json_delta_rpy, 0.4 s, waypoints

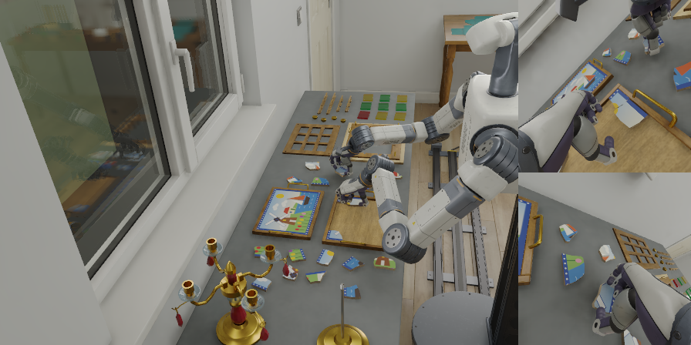R 538 -293 29, 0 0 -100, 76 -65 0, 30, tips 16 16 108, 16 78 109, 6 45 63, -10 43 56, -22 42 51. L 470 -75 34, 0 -2 -100, -96 27 -1, 33, tips 16 -14 109, 15 -80 110, 6 -44 73, -10 -40 65, -22 -40 58. Base. Camera 313 1415 1126, 27 -81 -53, -96 -26 -9

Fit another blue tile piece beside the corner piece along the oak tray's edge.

{"right": {"position": {"x": -10.8, "y": 105.9, "z": 11.1}, "rotation": {"roll": -0.2, "pitch": 0.1, "yaw": 41.8}, "grip": 0.16, "thumb": {"thumb_x": 0.8, "thumb_y": 11.8, "thumb_z": -2.2}, "index": {"index_x": 2.1, "index_y": -12.1, "index_z": -3.4}, "middle": {"middle_x": 0.0, "middle_y": 0.2, "middle_z": 0.8}, "ring": {"ring_x": -0.3, "ring_y": -0.5, "ring_z": -0.5}, "little": {"little_x": 0.4, "little_y": 0.0, "little_z": 0.0}}, "left": {"position": {"x": 25.9, "y": 123.3, "z": 10.2}, "rotation": {"roll": 0.3, "pitch": 0.2, "yaw": 1.9}, "thumb": {"thumb_x": -0.1, "thumb_y": 0.2, "thumb_z": 0.0}, "index": {"index_x": -0.3, "index_y": -0.3, "index_z": 0.3}, "middle": {"middle_x": 0.0, "middle_y": -0.1, "middle_z": 0.1}, "ring": {"ring_x": 0.0, "ring_y": 0.0, "ring_z": 0.5}, "little": {"little_x": 0.7, "little_y": 0.4, "little_z": 1.7}}}
